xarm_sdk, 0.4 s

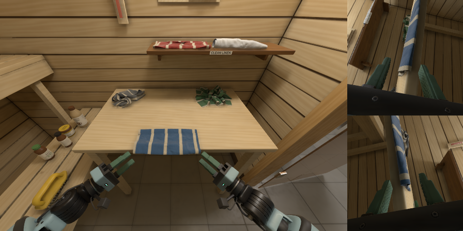R 451 -124 809, 75 66 1, -2 1 100, 51. L 450 182 811, 74 -68 2, 2 0 -100, 53. Base. Head 0 42. Camera 215 0 1263, 74 0 -67, 0 -100 0
right.set_servo_cartesian([451.3, -124.2, 808.8, 89.5, 1.5, 131.5])
right.set_gripper_position(392)
left.set_servo_cartesian([450.4, 182.5, 810.6, -89.1, 0.9, -132.6])
left.set_gripper_position(409)
base.move(0.0, 0.0, 0.0)
head.move(-0.1, 42.0)

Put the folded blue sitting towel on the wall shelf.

right.set_servo_cartesian([450.3, -125.2, 797.6, 88.4, 2.7, 131.0])
right.set_gripper_position(409)
left.set_servo_cartesian([450.4, 183.3, 798.8, -87.8, 2.2, -131.9])
head.move(-0.2, 41.9)
